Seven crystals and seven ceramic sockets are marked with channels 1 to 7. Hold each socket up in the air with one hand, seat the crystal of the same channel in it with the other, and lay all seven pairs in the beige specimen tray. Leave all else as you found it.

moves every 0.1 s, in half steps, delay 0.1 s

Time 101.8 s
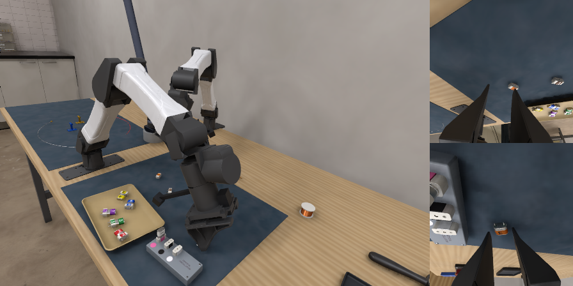C524 R504609345530594486530504595033 L474593426461591488518494402036

R498506499500502500467
hold
R501506498499500502500
hold
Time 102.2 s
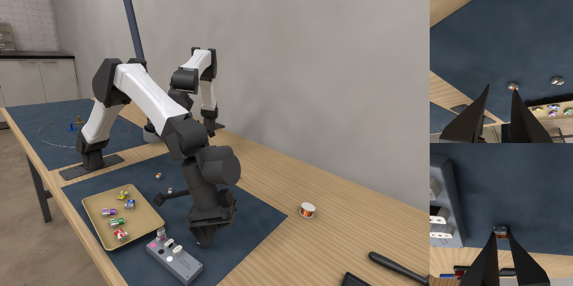C524 R504609345531594487531503595018 L474593426461591488518494402036

R498500495 L498498499
R497482496496502498500 L496498496499504502500
R496462498498504495500 L490498493499508502500
R495450506503506490500 L486500488498512504500
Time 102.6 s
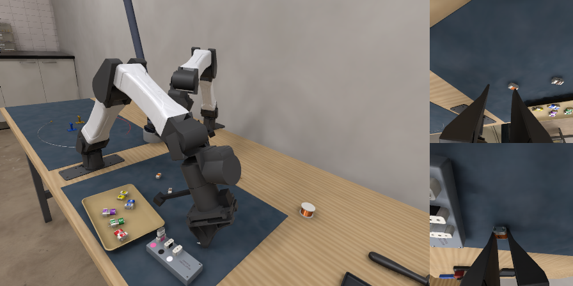C524 R504608345531594487531503595018 L473593425461591488516494402036

R490452515508508488500 L484502487498514504500
R486462520511508488500 L479504487498518504500
R485470521509508487500 L478504486498520504500
R487478521510510485500 L479506485498520504500
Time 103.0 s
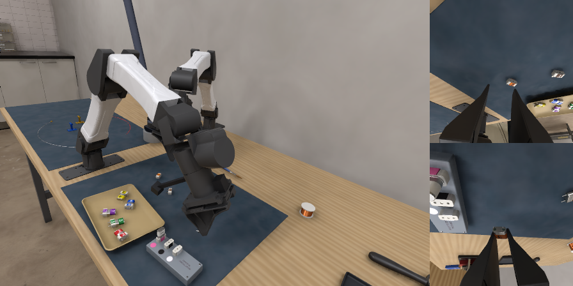C524 R502600347538592489535497593018 L470593423458590490507493401036

R489482521511510483500 L479506485498518504500
R491484522511510483500 L478506482498518504500
R488486523512510481500 L476506481500520504500
R486490527514512478500 L476508481500520504500
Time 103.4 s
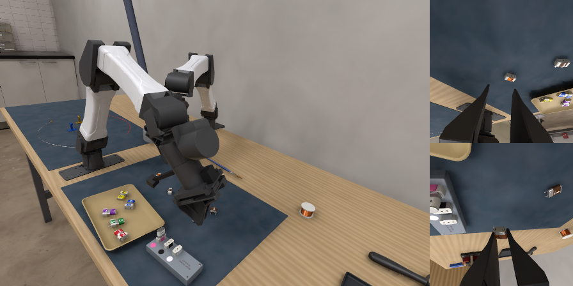C524 R500597351546589491540488591018 L467594420456589493497491400036

R485492530514514476500 L476510486498520504500
R486494529514514478500 L479512487498516504500
R487496525511512479500 L482514491498514504500
R490498520508508484500 L489514495
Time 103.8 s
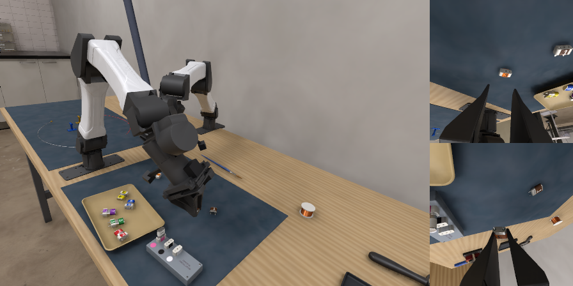C524 R497596356557582494545475586018 L463595416454589497486489402036

R494498512505504489500 L495512497501506503500
R496498507504502493500
R500500504
R502498501
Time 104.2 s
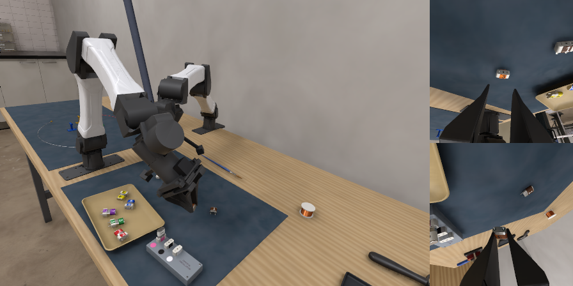C524 R496596359563578495546468583018 L462597415453588499482489402036

hold
L497504501
L497516501504502500500
L497528501509502500500
L496536498509502500500
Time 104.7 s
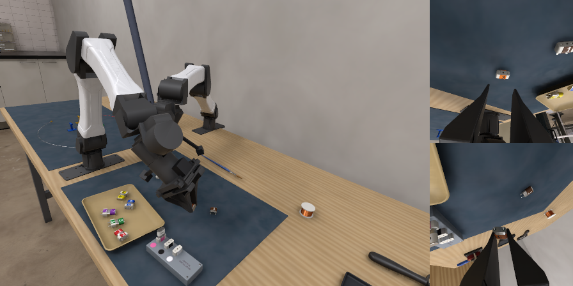C524 R496596359563578495546468583018 L462599415453588500481490402036

L495536497
L496526498502502501500
hold
hold
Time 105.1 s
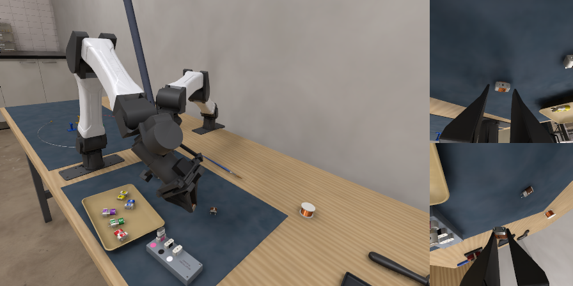C524 R496596359563578495546468583018 L462604415453588503481493402036

hold
L498504499499502502464
hold
hold
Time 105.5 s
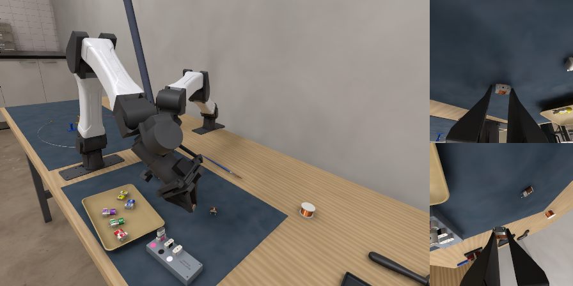C524 R496596359563578495546468583018 L462605414453588503480493402022

hold
R504496506504500497500 L497492501
R506492514509500496500 L499476502495502502500
R507490526515498492500 L504462504487502504500
R505488538521496490500 L507456508479504507500
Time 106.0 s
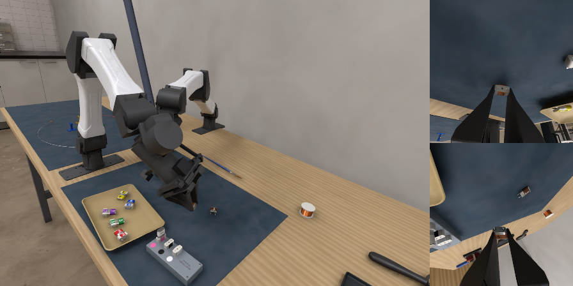C524 R496596361565576499545463582018 L462602415453588501480490403021

R505486547526496488500 L511460510473508509500
R506484550529496488500 L516464513468508511500
R505484552530496489500 L520468514462510512500
R504484554530496489500 L523470516458510512500
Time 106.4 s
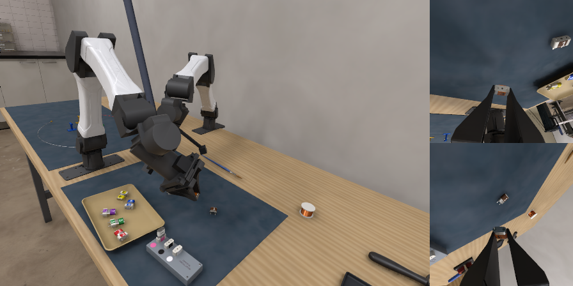C524 R498593368570571511540449576018 L465596417448585488477473406021

R504486554530496489500 L523472516458510512500
R506484555531496487500 L522476518459510511500
R507484553530496486500 L520480517461510511500
R510484552530496486500 L521482515458510512500
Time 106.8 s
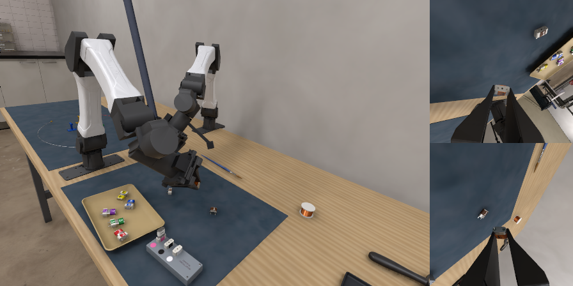C524 R498591378574562526533432566017 L469591420441575470475448418021

R510486552530496486500 L521482513458510512500
R506488555530494486500 L522482514458510512500
R505486556530494486500 L522482514458510512500
R506486559530496486500 L522482514458512512500
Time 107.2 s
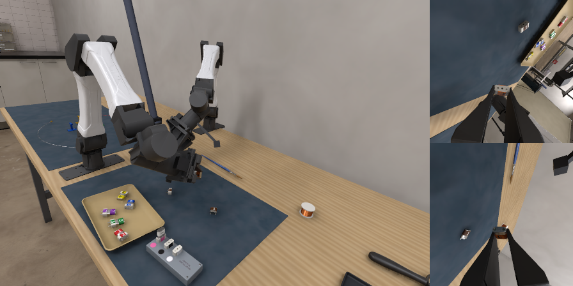C524 R500589389578547540524417551017 L474588423433558454476424439021

R507484562528496485500 L523482512458512512500
R507484562527496487500 L522484509459510511500
R507484557527496487500 L522486509459510511500
R504486554526496488500 L521486508459510511500
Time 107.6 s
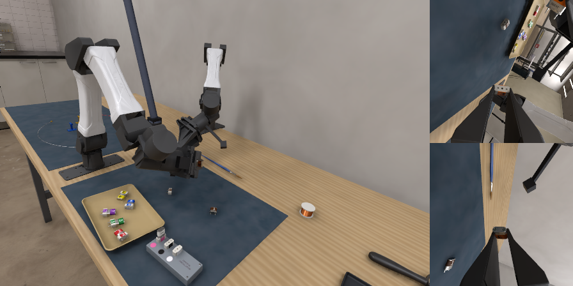C524 R501587400581533549516408535017 L479586424426540445479410462021

R502488548522496488500 L519486507459510511500
R502490544518496491500 L521488506459510511500
R502492541515496492500 L521490506461510510500
R500498540514496494500 L522492505466510510500
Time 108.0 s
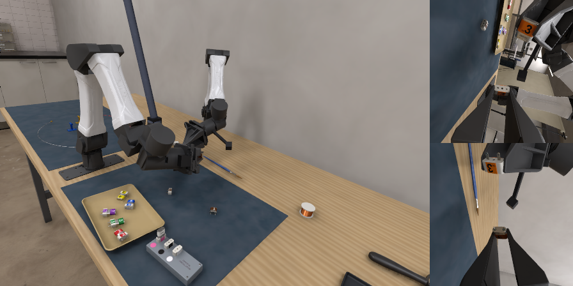C524 R501585408581523553511404525017 L482584425422522442484403485021

R499500538513498493500 L520494501471508508500
R496502534509498496500 L516498495477506506500
R495502527506498496500 L513500491485504504500
R497502519 L510502489492504503500
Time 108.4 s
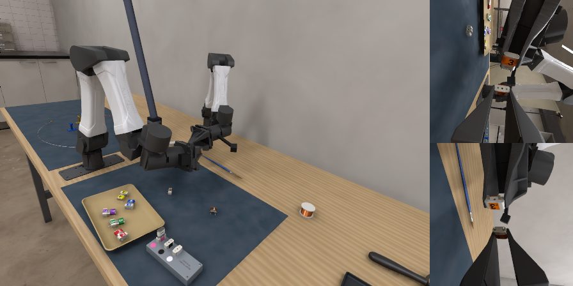C524 R501585414581516556507402518017 L486583425419508442488401503021

R499502511 L505500491
L501500494497502501500
hold
hold
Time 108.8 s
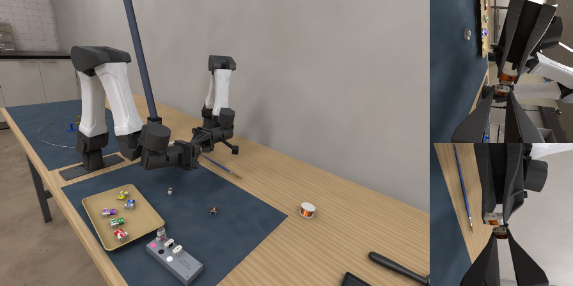C524 R501586416581515557506402517017 L487583423418506443489401506021

hold
R496504498503504499500
R491506500505508498500
R486504506505504498500 L504498497498498499500
R484500510503498499500 L507496495498496499500
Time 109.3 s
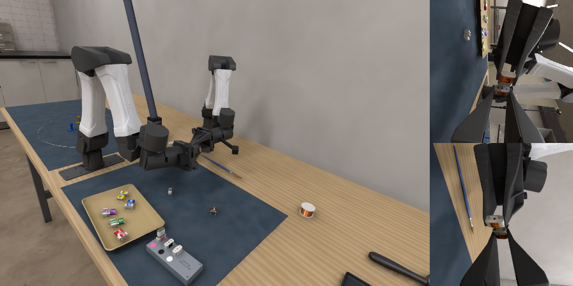C524 R499586417582514555506401515017 L487583423418506443489401506021

R488500510 L507496495
L507496495
hold
hold
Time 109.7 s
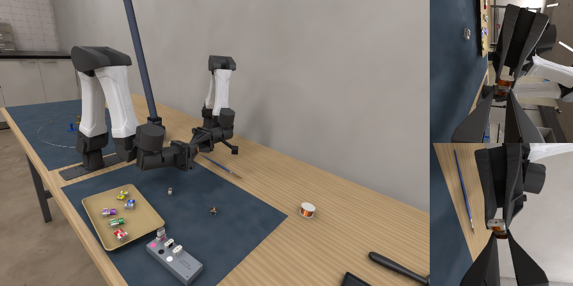C524 R498586417582513555506401515017 L487583423418506443489401506021

R488502510504492500500 L518492487494490499500
R480504517507488504500 L530486481490484497500
R470508528511484505500 L538476474485478495500
R460508536514478507500 L548470466483472494500
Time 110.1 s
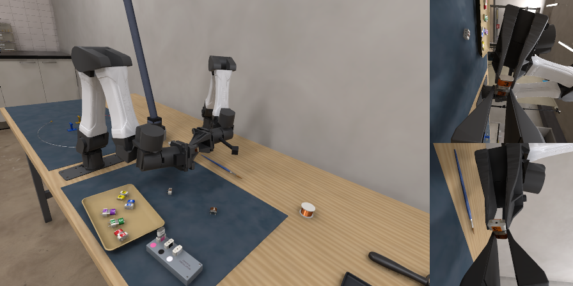C524 R498587418582513555506401514017 L488583422418506442489401506021

R452502541515474505500 L557484464489466495500
R445494546516468504500 L565492461496460496500
R441494551521464504500 L574476457486456493500
R439498554524460505500 L583460450478450491500
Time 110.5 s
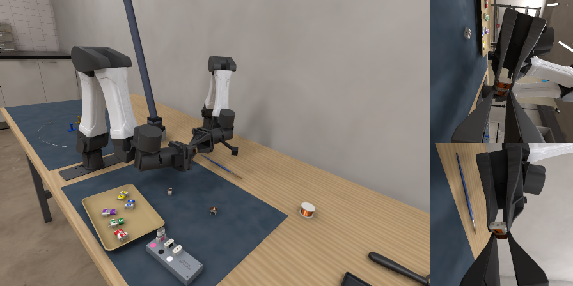C524 R496587419582513555507401514017 L488584422419506442489401505021

R439494554523458507500 L589466449482448491500
R442492553519460507500 L586476449487448491500
R456490538513470505500 L562482462489462495500
R475492519509480500500 L535484475491476495500
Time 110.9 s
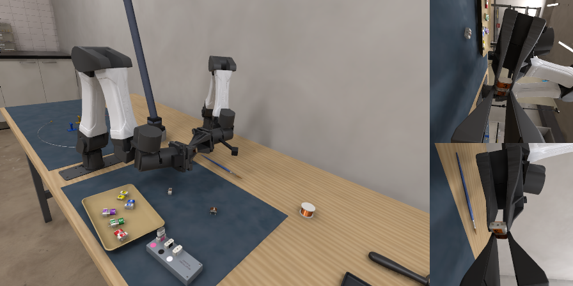C524 R497588419582514555507401514017 L488584422419506442489401505021

R484496510505486498500 L519488485493484496500
R490496502503492499500 L508494493495492497500
R499494497499498497500 L496498503498500499500
R506494488496504496500 L488502510500506500500
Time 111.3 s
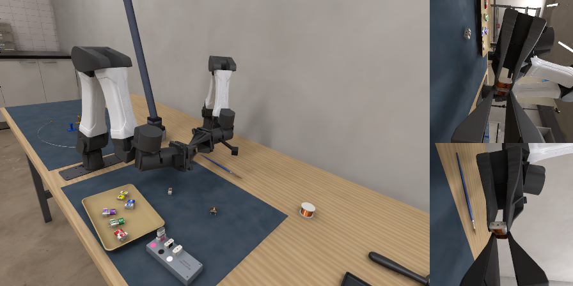C524 R497587418583513555506401514017 L487584423418506443490401505021

R509496487495506497500 L488504510500506500500
L491504509
L494504508502506501500
hold
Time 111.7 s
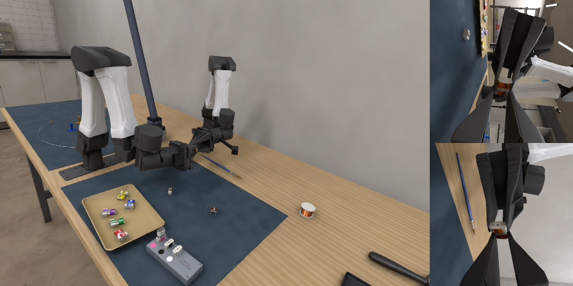C524 R497587417582513555505401515017 L487583423418505443489401506021

hold
R493498501503496499500 L510502498500496500500
R479498514506488501500 L527498487499486497500
R467498526512480504500 L544494475497476496500
R456498538515474505500 L558490464496466496500
R448498545520468505500 L571482457491458495500
R441498551524460505500 L583474452486452493500
R430498554528454507500 L595466445480444490500
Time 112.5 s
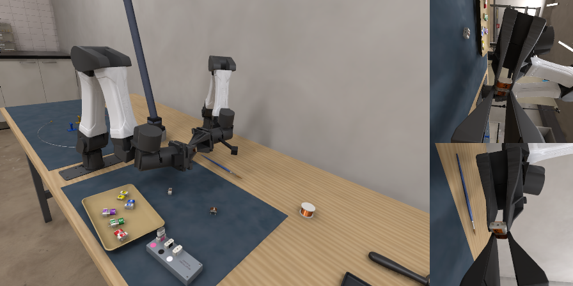C524 R496587418582513556506401514017 L488583422419506442489401505021

R420494560528450507500 L605460439479438489500
R419486562528452507500 L610462437479436489500
R423482564527452509500 L611466440482436491500
R434484556523456507500 L596472448484444492500
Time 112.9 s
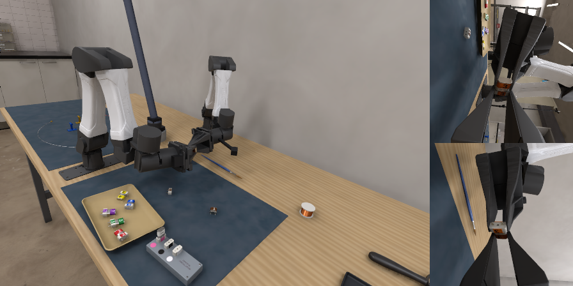C524 R496588419582513556507401513017 L489584422419506441489401505021

R445486546521462504500 L578476457486454493500
R457490536517470502500 L561482464488462494500
R468492528512476499500 L544486471489472495500
R477496520509482500500 L530490481491480495500
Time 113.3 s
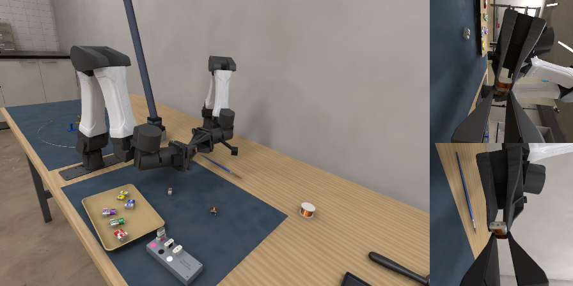C524 R496587418583514555507401514017 L488584422418506443489401505021

R487494509504490497500 L516494495495488497500
R498492499499496497500 L502500505498498499500
R507492490496504496500 L490504511500506500500
R509492487 L490506511502506501500
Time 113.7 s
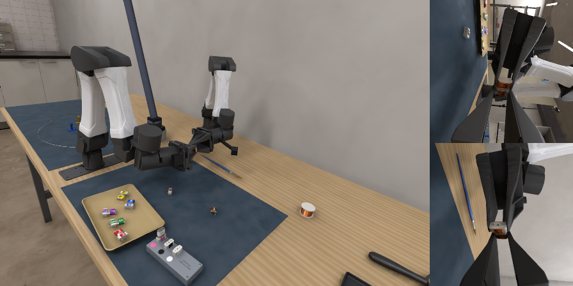C524 R497587418583513554506401515017 L487584423417505444490401506021

R508494488
L493508510
hold
L494508508
